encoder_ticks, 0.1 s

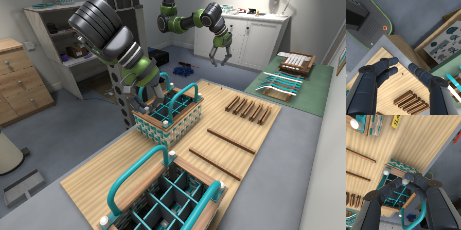R joints 32 4 116 39 -102 134, 450 -366 983, -6 10 -99, -85 -52 0, 5, tips 0 -10 146, 12 11 147, -12 12 147. L joints -14 -16 125 -32 -84 -129, 397 200 915, 0 0 -100, 75 66 0, 21, tips 0 19 146, 12 -19 146, -12 -18 146. Torso joints 692. Base. Camera 758 -616 1273, -50 59 -64, 77 63 -3
2415,2099,3372,2492,884,3568,5,0,-10,146,12,11,147,-12,12,147,1887,1868,3468,1685,1088,586,21,0,19,146,12,-19,146,-12,-18,146,692,0,0,2048

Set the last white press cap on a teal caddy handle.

2455,1999,3474,2502,857,3543,0,0,-5,144,12,6,145,-12,9,145,1887,1868,3468,1685,1088,586,21,0,20,146,12,-19,146,-12,-18,146,692,0,0,2048
